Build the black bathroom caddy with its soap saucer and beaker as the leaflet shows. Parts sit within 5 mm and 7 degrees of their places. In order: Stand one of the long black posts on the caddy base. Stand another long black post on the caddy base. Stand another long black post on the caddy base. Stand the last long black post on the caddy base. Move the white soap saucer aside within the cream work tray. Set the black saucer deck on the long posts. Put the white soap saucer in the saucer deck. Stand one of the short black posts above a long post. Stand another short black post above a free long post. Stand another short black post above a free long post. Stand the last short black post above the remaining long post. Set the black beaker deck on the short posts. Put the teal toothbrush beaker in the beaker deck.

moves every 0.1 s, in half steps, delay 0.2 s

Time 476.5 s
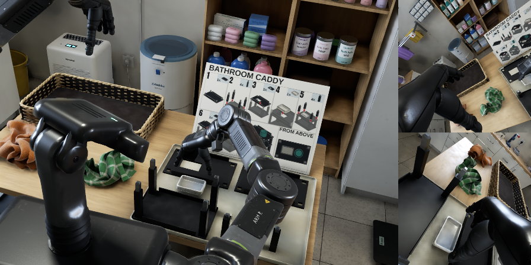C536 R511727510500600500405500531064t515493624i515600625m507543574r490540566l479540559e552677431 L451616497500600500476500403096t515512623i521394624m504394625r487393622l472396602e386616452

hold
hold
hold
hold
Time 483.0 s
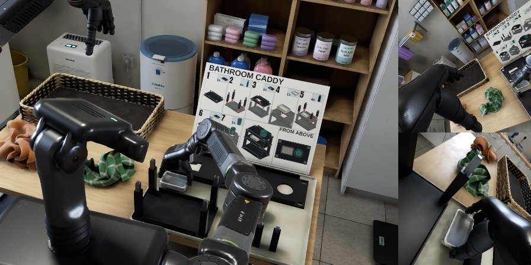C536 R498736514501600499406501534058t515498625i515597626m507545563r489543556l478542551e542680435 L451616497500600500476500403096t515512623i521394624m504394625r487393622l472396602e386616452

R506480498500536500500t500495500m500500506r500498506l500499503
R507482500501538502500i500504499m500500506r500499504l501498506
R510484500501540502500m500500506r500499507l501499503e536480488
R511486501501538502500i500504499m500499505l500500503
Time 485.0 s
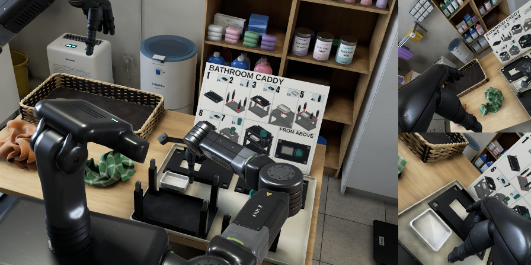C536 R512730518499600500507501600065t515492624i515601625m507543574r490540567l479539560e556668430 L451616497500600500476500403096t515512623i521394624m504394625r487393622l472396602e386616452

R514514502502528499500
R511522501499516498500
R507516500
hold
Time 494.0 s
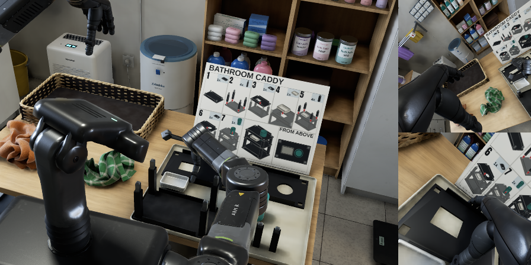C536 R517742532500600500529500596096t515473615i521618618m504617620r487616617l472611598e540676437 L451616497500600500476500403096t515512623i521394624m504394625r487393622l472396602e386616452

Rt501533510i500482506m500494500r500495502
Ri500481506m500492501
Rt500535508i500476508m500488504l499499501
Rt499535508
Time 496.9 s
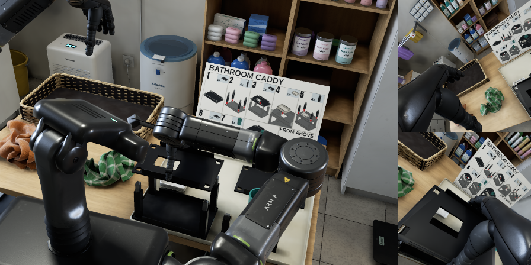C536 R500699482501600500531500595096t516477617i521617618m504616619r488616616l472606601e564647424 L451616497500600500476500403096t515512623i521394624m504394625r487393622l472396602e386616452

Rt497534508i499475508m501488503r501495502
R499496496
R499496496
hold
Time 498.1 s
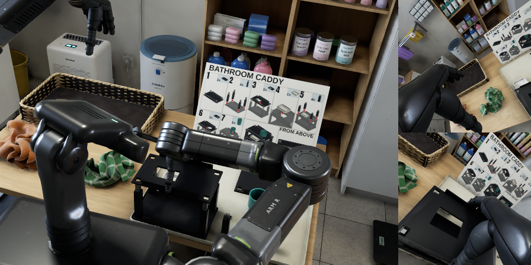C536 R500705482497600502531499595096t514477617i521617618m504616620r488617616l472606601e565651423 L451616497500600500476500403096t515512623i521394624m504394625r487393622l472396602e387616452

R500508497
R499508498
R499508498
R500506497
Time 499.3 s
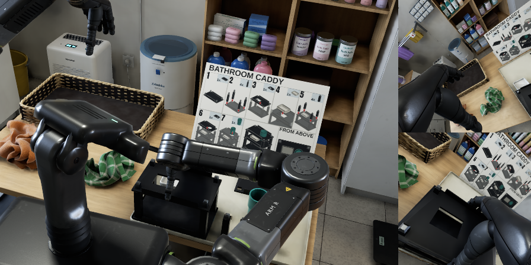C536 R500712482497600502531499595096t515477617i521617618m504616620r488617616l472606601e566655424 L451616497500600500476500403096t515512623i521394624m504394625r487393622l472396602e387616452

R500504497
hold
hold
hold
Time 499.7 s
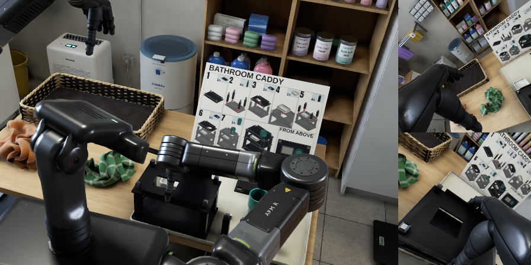C536 R500714482497600502531499595096t515476617i521617618m504616620r488617616l472606601e565656424 L451616497500600500476500403096t515512623i521394624m504394625r487393622l472396602e387616452

R500496497
hold
hold
hold
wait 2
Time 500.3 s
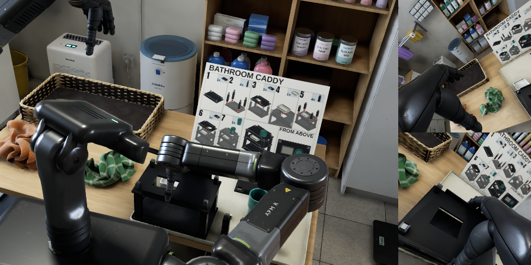C536 R500714482497600502531499595096t515476617i521617618m504616620r488617616l472606601e566656424 L451616497500600500476500403096t515512623i521394624m504394625r487393622l472396602e387616452

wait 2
R500498497t500531509i499480507m500491502r500496501
R500500497t498510504i500492503m500497501r500498501
Rt500499500i500501500m500501500r500501500
R499502498t499499499i500501499m500501499r500502499l500501499
Rt500499499i500501499m500502498r500502498l500502498
Rt501499498i500501498m500502498r500502498l500504497
Rt501496497i500505496m500505496r500505496l500507495
R502498499t499492492i500508492m500507494r500508494l500512491
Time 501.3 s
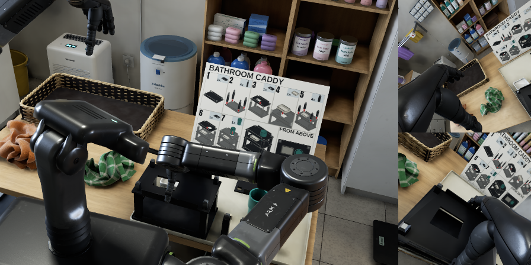C536 R500714482497600502531500595096t515474616i521619617m504619618r488619615l472605602e565656424 L451616497500600500476500403096t515512623i521394624m504394625r487393622l472396602e387616452

Rt499494494i500506495r500506495l498514488
Rt499498498i500502498
Rt500501502
Ri500499501
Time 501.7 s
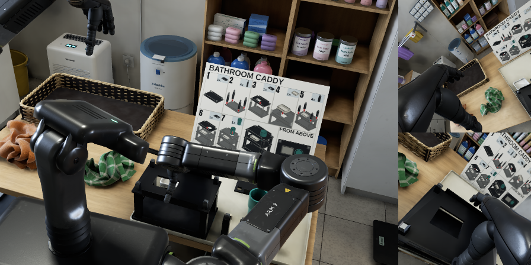C536 R500714482497600502531499595096t515466609i521626610m504625613r488626609l472616593e566656424 L451616497500600500476500403096t515512623i521394624m504394625r487393622l472396602e387616452

R499496498t500501500
hold
R499494498
R500478497500498500500
R500460497500496500500
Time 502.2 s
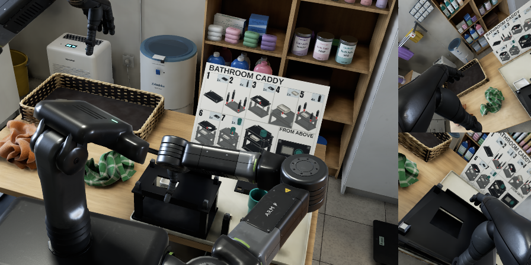C536 R500714482497600502531499595096t515468610i521626611m504626612r488627608l471621589e565656424 L451616497500600500476500403096t515512623i521394624m504394625r487393622l472396602e387616452

R500456500500484500500
R500464503500472500500
R500474510500464500500
R501482517499462498500
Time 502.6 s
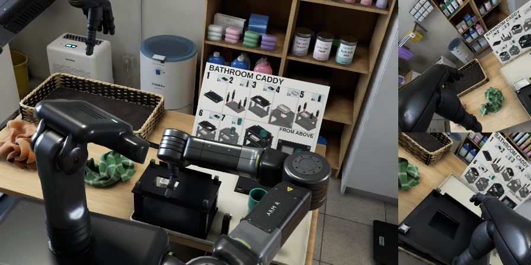C536 R500707482497600501524499597096t515468610i521626611m504626612r488627608l471621589e567653422 L451616497500600500476500403096t515512623i521394624m504394625r487393622l472396602e387616452

R500490523500460497500e508494491
R500494526502460499500
R498500524500462500500
R498502524500462500500
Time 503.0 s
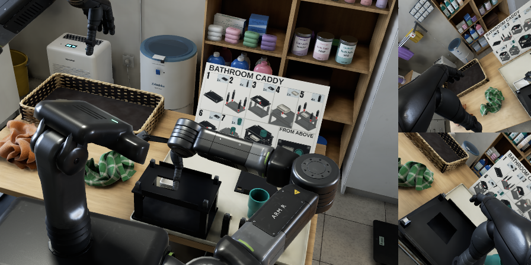C536 R500704486498600500496500600096t515468610i521626611m504626612r488627608l471621589e570652419 L451616497500600500476500403096t515512623i521394624m504394625r487393622l472396602e387616452

R498504524500460500500
R498504524502460499500
R498504524502462499500
R497504525502462499500
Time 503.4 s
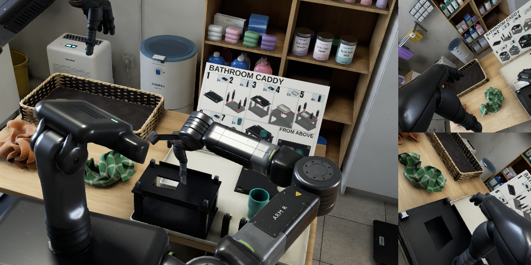C536 R499705491498600499469500595096t515468610i521626611m504626612r488627608l471621589e570655420 L451616497500600500476500403096t515512623i521394624m504394625r487393622l472396602e387616452

R498506524500462500500
R498506524502462499500
R498506524503460500500
R497506522503460500500
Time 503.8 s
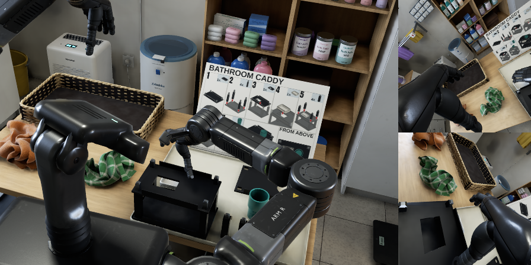C536 R499707497499600499445500583096t515468610i521626611m504626612r488627608l471621589e568659422 L451616497500600500476500403096t515512623i521394624m504394625r487393622l472396602e387616452

R499510521502462499500
R499512521502462499500e471518522
R499514521502462499500
R499512521502460499500
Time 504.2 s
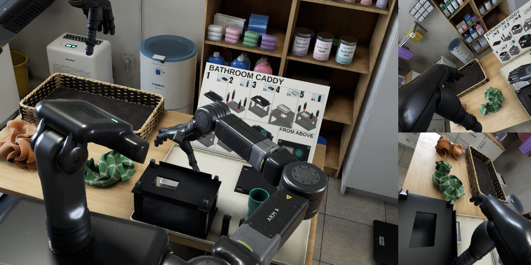C536 R499709502499600499424500565096t515468610i521626611m504626612r488627608l471621589e563663426 L451616497500600500476500403096t515512623i521394624m504394625r487393622l472396602e386616452

R499516518502460499500
R499518518502462499500
R500530523500470500500
R499544528500482500500
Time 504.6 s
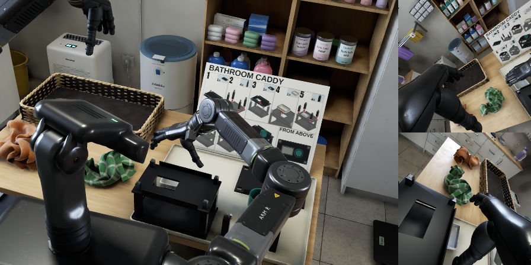C536 R498712507500600500409500542096t515468610i521626611m504626612r488627608l471621589e555668431 L451616497500600500476500403096t515512623i521394624m504394625r487393622l472396602e386616452

R499560528502492499500
R499566521
R500562513
R501552504
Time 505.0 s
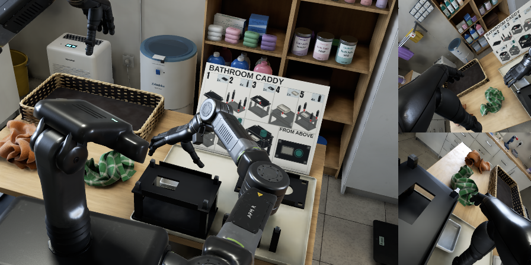C536 R498722512500600500405500531096t515468610i521626611m504626612r488627608l471621589e545674435 L451616497500600500476500403096t515512623i521394624m504394625r487393622l472396602e386616452

R500530500
hold
hold
hold
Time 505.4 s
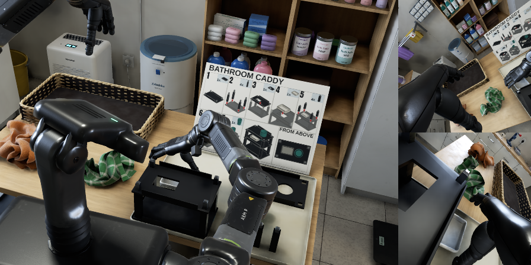C536 R498732514500600500405500531096t515468610i521626611m504626612r488627608l471621589e543678435 L451616497500600500476500403096t515512623i521394624m504394625r487393622l472396602e386616452

Rt500500501i499499501m500499501
Rt500504504i498495505m500484505r500493503l500500499
Rt501510508i496488509m500447500r499464508l501483512
Rt500515510i495483510m501427476r501424487l505444514
Rt500515509i496485508m502442461r502428462l508424487
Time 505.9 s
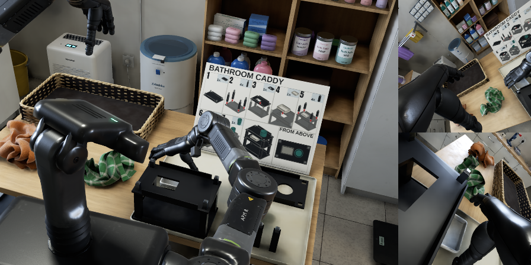C536 R498732514500600500405500531096t515470613i520623614m504615616r488621611l471619590e543678435 L451616497500600500476500403096t515512623i521394624m504394625r487393622l472396602e386616452

Rt501510505r502458456l506443458
Rt500505502l504477460
Rm500498494r501498491l500497480
Rm500499496l500500494
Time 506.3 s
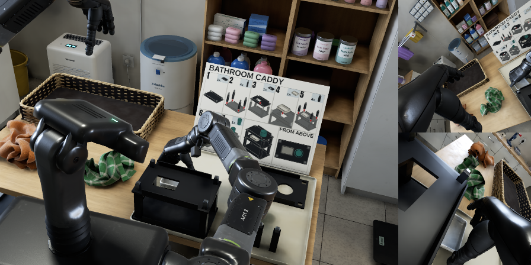C536 R498732514500600500405500531074t516486623i515606623m506545580r489541575l479539571e543678435 L451616497500600500476500403096t515512623i521394624m504394625r487393622l472396602e386616452

R500506497500498500500t500505501i500495501m500499497r500500495
R501522494500496500500r500500496e492506503
R500534493t500504501i500496501
R501536494500498500500
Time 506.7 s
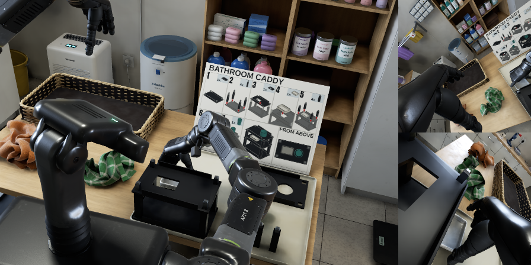C536 R498733514500600500405500530067t515491624i515602625m506544575r490540568l478539560e542678436 L451616497500600500476500403096t515512623i521394624m504394625r487393622l472396602e386616452

R500528497t500501500
R500516497
hold
hold
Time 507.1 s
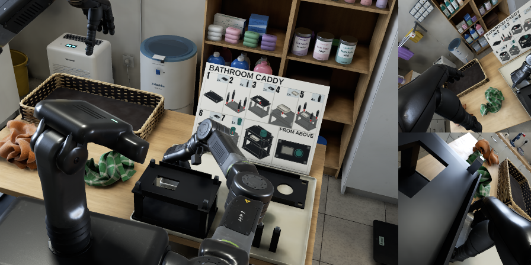C536 R498740513500600500404500529063t515493624i515600625m506543575r490540566l478539560e541681435 L451616497500600500476500403096t515512623i521394624m504394625r487393622l472396602e387616452

hold
Rt500506500i500494500
hold
Rt500506500i500495500
Rt500506500i500495500
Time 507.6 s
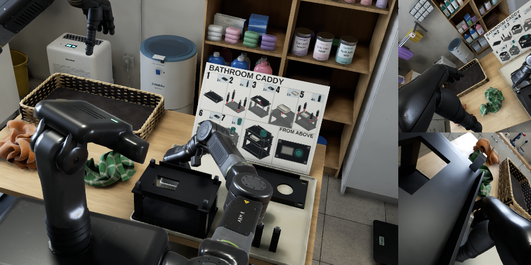C536 R498740513500600500404500529061t515495624i515598625m506543575r490540566l478539560e541681435 L451616497500600500476500403096t515512623i521394624m504394625r487393622l472396602e387616452

Rt500506501i500494501m500500499r500500499
Rt500512501i500487501m500500497r500500497l501501498
Rt500519501i501481501
Rm500500497r500500497l501501497
Rt501519500i501481500m500500497r500500497
Rm500500497r500500497l500500498
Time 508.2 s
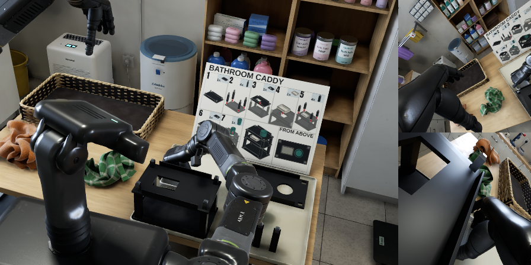C536 R498740513500600500404500529052t515501625i515592626m506544572r490540564l479540558e541681435 L451616497500600500476500403096t515512623i521394624m504394625r487393622l472396602e387616452

Rm500500497r500500497l500500498
hold
R500488497m500500497r500501497l500501498
R500468497
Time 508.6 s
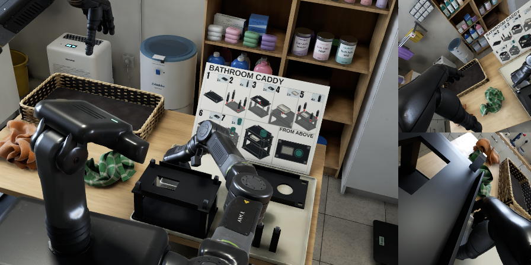C536 R498740513500600500404500529052t516501624i515592625m506544568r490540560l479540555e541681435 L451616497500600500476500403096t515512623i521394624m504394625r487393622l472396602e387616452

R500440497m501500497r500501497l500501498
R500416497
R500402497m500501498r500501498l500501498
R500394497e508442507
